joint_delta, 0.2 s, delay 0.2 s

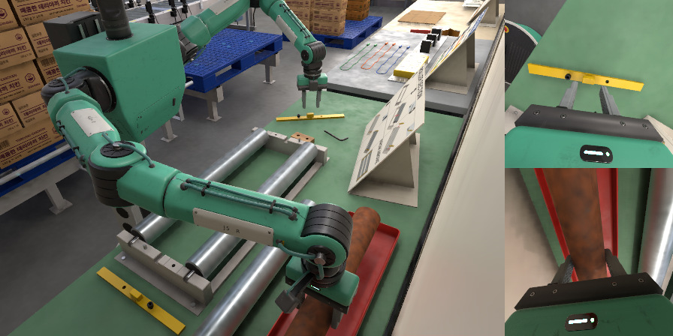R joints 91 32 -99 37 97 -86 -76, 796 -437 933, -1 1 -100, -99 16 1, 60. L joints -48 120 27 106 104 -61 146, 534 434 905, 0 0 -100, 91 41 0, 44. Torso joints 603. Base. Camera 856 -779 1517, -36 72 -59, 91 41 -6

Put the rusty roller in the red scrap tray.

R495499496500500511504490 L502498499502499499500500 B500500500
